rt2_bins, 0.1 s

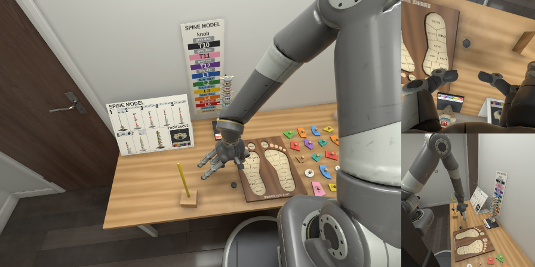R 294 -310 140, -2 -1 -100, 92 39 -2, 41, tips 0 -33 158, 30 125 157, 0 31 160, -30 125 157. Base. Camera 310 97 858, 14 -62 -77, -99 -13 -8

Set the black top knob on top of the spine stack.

0 125 133 118 128 127 165 187 128 128 128 128 128 128 128 128 128 128 128 128 128 128 128
